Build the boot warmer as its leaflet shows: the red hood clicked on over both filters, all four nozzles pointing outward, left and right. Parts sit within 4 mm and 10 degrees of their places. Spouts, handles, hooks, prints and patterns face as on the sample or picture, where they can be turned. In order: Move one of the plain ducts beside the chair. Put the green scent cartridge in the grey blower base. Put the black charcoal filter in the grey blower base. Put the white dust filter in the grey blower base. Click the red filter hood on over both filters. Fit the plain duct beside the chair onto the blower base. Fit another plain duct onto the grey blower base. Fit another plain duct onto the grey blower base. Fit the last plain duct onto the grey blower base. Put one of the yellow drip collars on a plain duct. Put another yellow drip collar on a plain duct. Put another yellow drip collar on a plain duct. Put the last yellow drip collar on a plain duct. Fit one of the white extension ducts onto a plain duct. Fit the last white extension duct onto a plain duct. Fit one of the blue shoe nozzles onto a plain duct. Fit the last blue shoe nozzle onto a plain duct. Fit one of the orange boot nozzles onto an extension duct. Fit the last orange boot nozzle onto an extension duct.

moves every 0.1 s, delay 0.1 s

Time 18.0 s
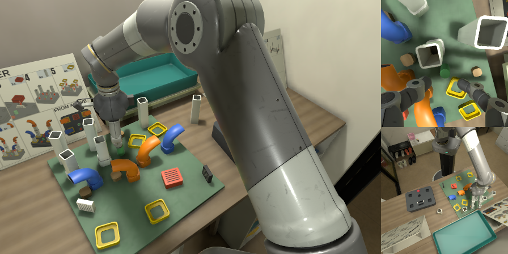C543 R450648393501600500474500597047t500464676i530625657m500534678r470625657e509529332

hold
hold
hold
R500505501t500504500m500496500
R500510501t500505500m500495500
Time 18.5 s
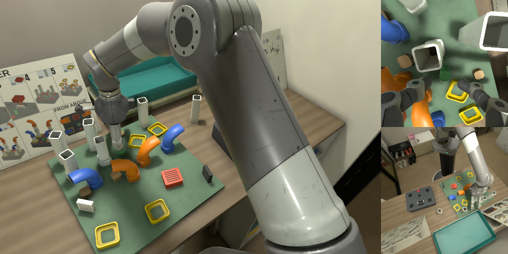C543 R450649393500600500474500597047t500464676i530625657m500534678r470625657e509530332

R500514501t500505500
R500515500t500502500
R500513500t500507499i500496503m500490498r500496503
R500509500t500503499i500499501m500496499r500499501
R501504500t500508498i500495504m500489497r500495504
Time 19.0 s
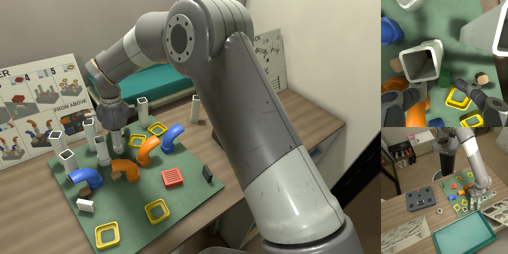C543 R450656393500600500474500597031t500471676i530624657m500525677r470623659e508533334

R501503499t500498500i500501500m500504501r500502498
Rt500497501
hold
Rt500503501m500497501
Rt500504500i500499501m500498500
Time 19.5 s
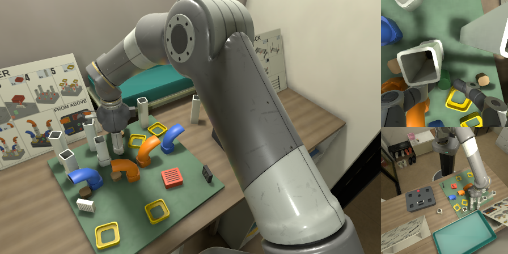C543 R450657393500600501474499596033t500471676i530626656m500527678r470624657e508533334

Rt500503499i500497503m500495499r500498502
Rt500507498i500493506m500491497r500495505
Rt500507498m500489497r500493506
Ri500493506r500492506
Rt500506499i500493506m500492498r500492506
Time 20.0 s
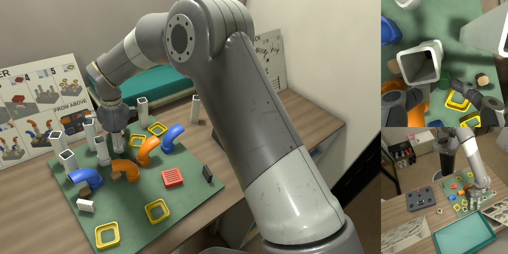C543 R450657393499600502474498596021t500476675i530624658m500520676r470619662e508533334

Rr500492506
Rt500506498i500493506m500491497r500492505
Rt500507498i500492506r500492505
Rr500492505
R501501499i500492506m500490497r500492505
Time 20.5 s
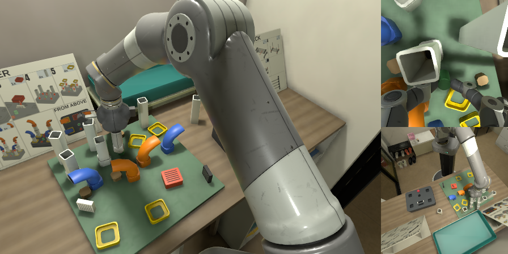C543 R450657393499600502474498596020t500477675i530620661m500520677r470607670e508533334

R500493500499500500500t500506498i500492506r500492505
R500483500500500500500
R500473500i500492505r500497501
R501466500i500492505r500499500
R503459501i500492505
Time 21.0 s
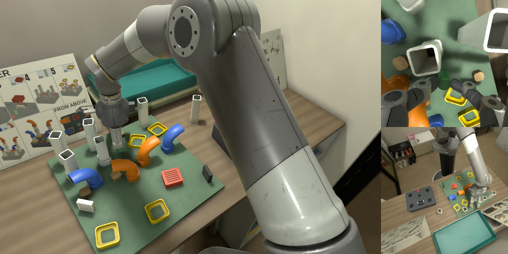C543 R450648393499600502474498596020t500477675i530609668m500520677r470598675e510527330

R509455501499501500500i500492505r500498501
R524459503500503500500i500492505r500497501
R539468505500505500500
R548478507499507500500
R551485508499508500500
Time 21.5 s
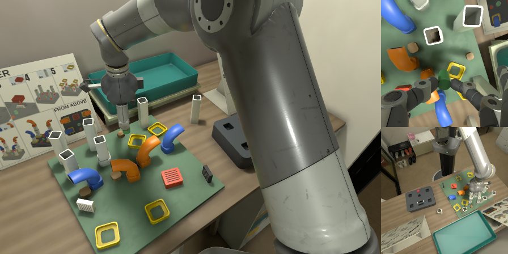C543 R463627396499600502479497598020t500477675i530599675m500520677r470595676e521515324

R552490508499508499500
R553492507499509499500
R553494507500510499500
R553495508500510500500
R553497507499511500500
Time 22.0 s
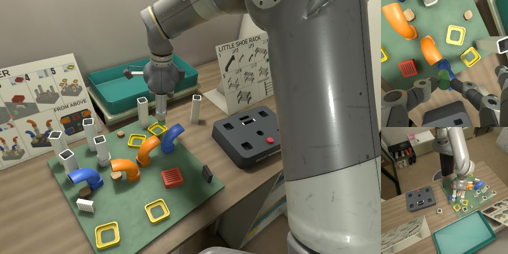C543 R491622401500600502496498600020t500477675i530598676m500520677r470595676e534509320

R554498508500511499500
R553500508500511499500
R553500508500512500500
R553500508500511500500
R554501507500511499500
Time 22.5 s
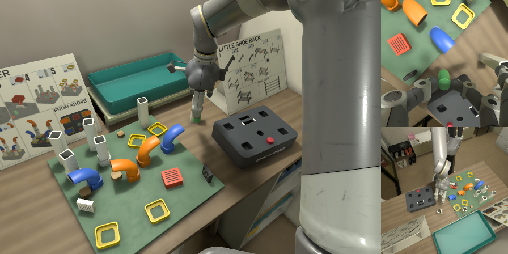C543 R524622407500600502520498598020t500477675i530598676m500520677r470595676e543507320

R553502507500511499500
R553502507500510499500
R554503508500510500500
R554505508500510500500
R552507507500509500500
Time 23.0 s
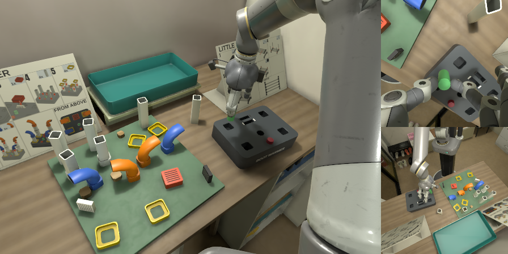C543 R551623411501600502538498593020t500477675i530598676m500520677r470595676e552509323

R551509507500508499500
R549513507501507499500
R543519506501506500500
R529525504
R513528502500501499500
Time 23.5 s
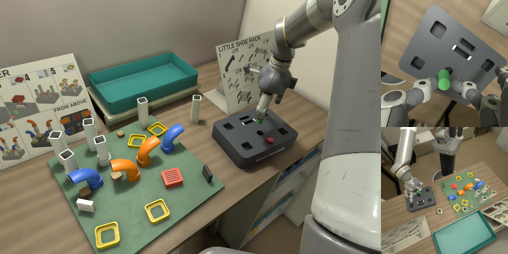C543 R576631416501600502550498587020t500477675i530598676m500520677r470595676e561515330

R503524501
R499517500
R499508499
R500503499
hold
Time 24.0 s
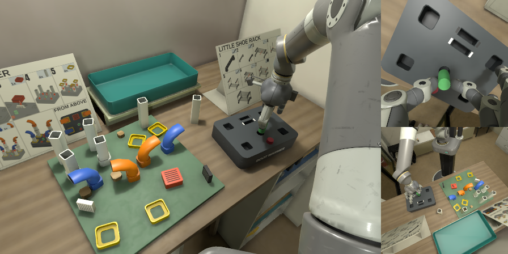C543 R578641416502600501550498587020t500477675i530598676m500520677r470595676e562519333

hold
R499500501
R499502501501501500500
R499504501
R500505500501500500500
R500505500
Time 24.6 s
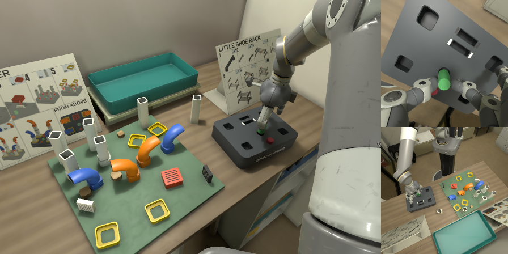C543 R578642417502600503551497586020t500477675i530598676m500520677r470595676e562519333

R500505500
R500505500
R500505500
R500504500e505502501
R500504500e505502501
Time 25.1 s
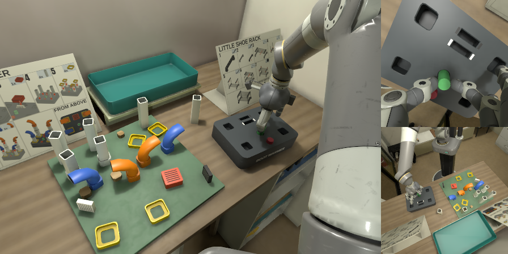C543 R578645417502600503551497586020t500477675i530598676m500520677r470595676e563520334

R501505500e502502501
R500505499e500502502
R500505499
R500505500
R500505500
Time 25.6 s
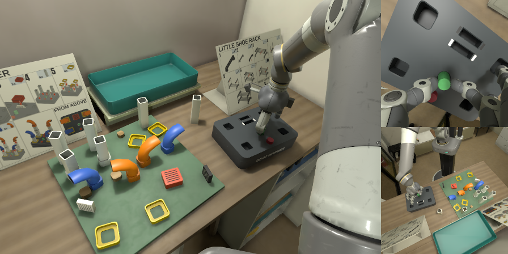C543 R578648416502600503551497586020t500477675i530598676m500520677r470595676e563521335

R500505500
R500503500
R500501500
hold
hold
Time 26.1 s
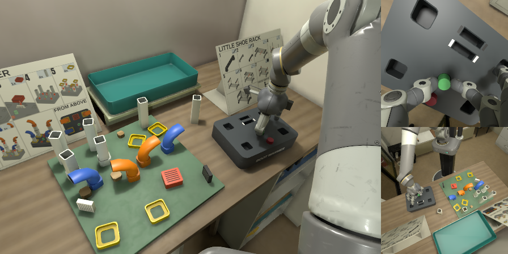C543 R578649417502600503551497586020t500477675i530598676m500521677r470595676e563522336

Rt500503499m500495498
Rt500499500m500499500
Rt500498500m500501500
R500499500t500497500m500503500
R500494500t500496500m500504500
R500488499t500492500i500508496m500508500r500509496
R498480498t500486501i500515491m500514501r500519490
R494476495500498500500i500514491r500522486
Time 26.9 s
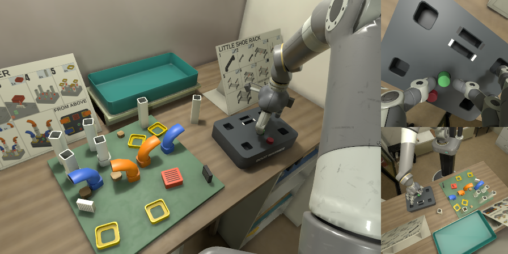C543 R578644416502600503551496586038t500468676i530605672m500529677r470603672e563519334

R484476487500493500500i500511492m500509500r500518487
R474481479499489500500t500496500i500511491m500504500r500511491
R468488474499486500500i500511491r500508494
R467495473499484500500i500509493r500505496
R468500474498483500500
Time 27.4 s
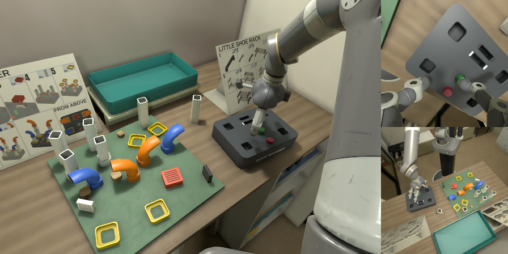C543 R562636403501600503527497596054t500460676i530624658m500538678r470624657e558509322

R470502476498482500500
R471503477498482500500r500502498
R472503477499483500500
R471504477499483500500
R471505476499483500500
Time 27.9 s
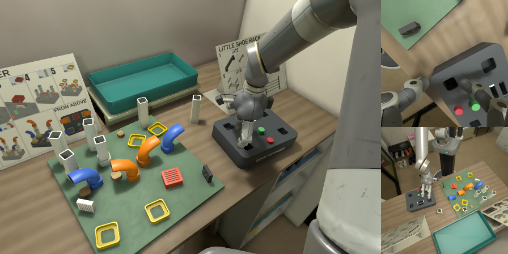C543 R547638389501600502493498600054t500460676i530624657m500538678r470622659e554503315

R470507476499483501500
R469508475499483501500
R470510475499484500500
R470513475499486500500
R475515480499489501500
